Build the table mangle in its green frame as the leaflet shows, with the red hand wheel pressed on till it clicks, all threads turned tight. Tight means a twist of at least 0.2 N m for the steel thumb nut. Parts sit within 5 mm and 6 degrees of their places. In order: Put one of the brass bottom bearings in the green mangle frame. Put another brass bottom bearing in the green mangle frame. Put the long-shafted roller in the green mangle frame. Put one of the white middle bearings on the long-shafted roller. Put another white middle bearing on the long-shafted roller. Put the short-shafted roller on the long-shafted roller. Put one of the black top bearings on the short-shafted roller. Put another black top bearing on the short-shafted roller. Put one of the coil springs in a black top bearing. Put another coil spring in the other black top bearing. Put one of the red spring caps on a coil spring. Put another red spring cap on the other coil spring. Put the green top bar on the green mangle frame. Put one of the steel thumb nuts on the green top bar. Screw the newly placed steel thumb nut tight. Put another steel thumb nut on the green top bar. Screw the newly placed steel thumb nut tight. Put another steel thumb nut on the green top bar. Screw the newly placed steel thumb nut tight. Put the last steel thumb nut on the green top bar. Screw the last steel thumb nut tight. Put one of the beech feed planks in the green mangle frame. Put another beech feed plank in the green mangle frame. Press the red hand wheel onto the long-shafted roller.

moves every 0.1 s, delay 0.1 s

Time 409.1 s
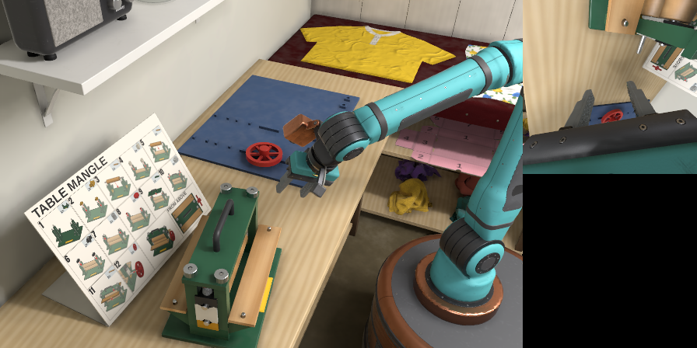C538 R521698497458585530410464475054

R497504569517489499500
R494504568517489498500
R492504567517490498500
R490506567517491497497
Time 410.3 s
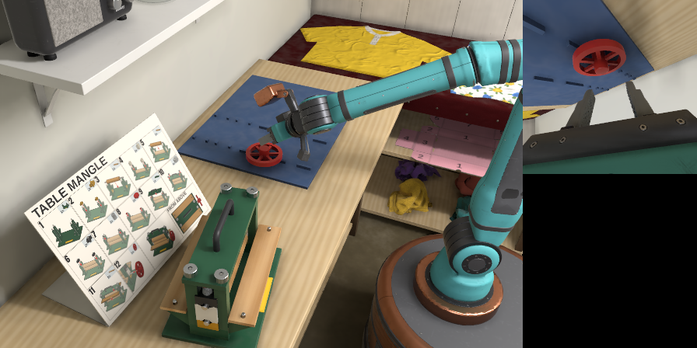C538 R509707563451567555423496436051

R495509512503499500500
hold
R500500501
hold
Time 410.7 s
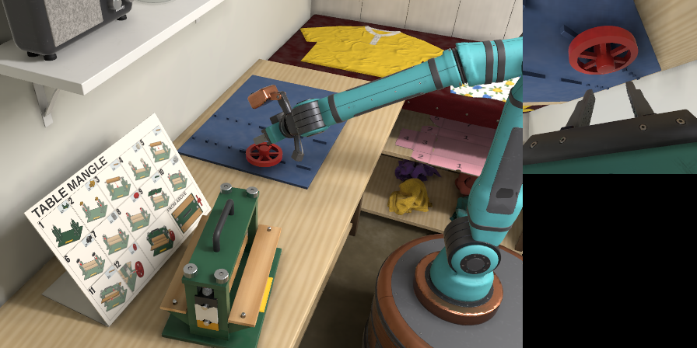C538 R506711569450565558424500435051

hold
hold
hold
R500499499
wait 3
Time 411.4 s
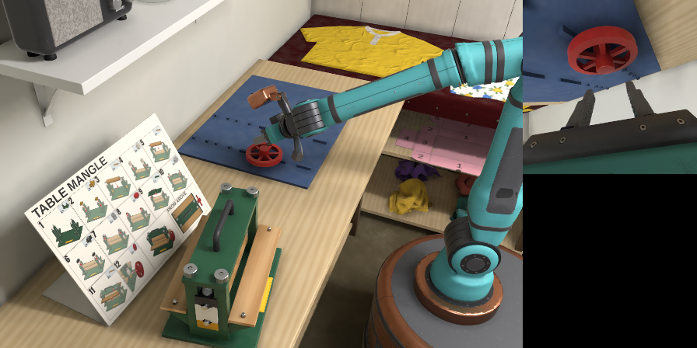C538 R505711569450565558424500435051

R501506500
R501514500
R501521500
R501522500
R502520500
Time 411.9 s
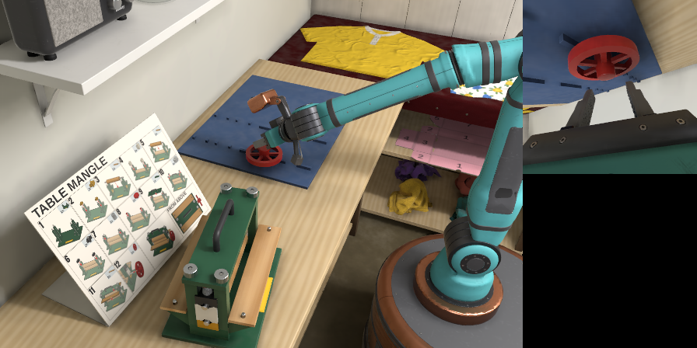C538 R505716569450565558424500435051

R501516500
R501509500
hold
hold
